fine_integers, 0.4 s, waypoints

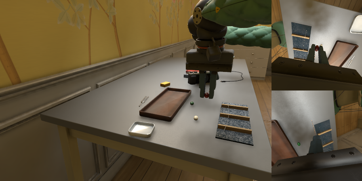R 600 73 111, -33 6 -94, -92 18 34, 0. L 638 290 115, -2 -10 -99, 98 -18 0, 13. Camera 666 814 291, 32 -90 -31, -95 -32 -4
60030,7273,11129,18450,-22286,-3885,0,63809,29032,11523,23620,19705,-1224,1252

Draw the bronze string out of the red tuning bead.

60037,7128,11092,18443,-22272,-3870,2,63852,29053,11466,23621,19708,-1228,902
